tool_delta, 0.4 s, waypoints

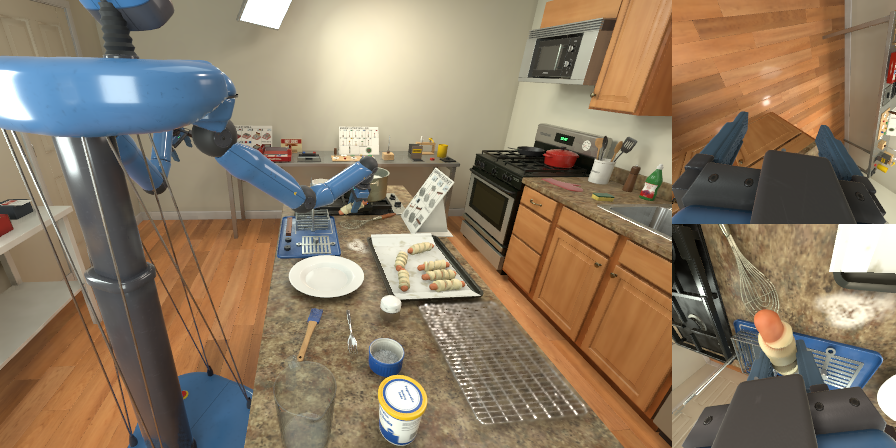R 87 537 1356, -21 91 35, 28 40 -87, 33. L -738 378 1629, -2 85 53, 34 -50 80, 94. Base. Camera 1601, 1 42 91, 100 -2 0

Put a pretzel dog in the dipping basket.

R464451502489491424499 L500500500 B500500500
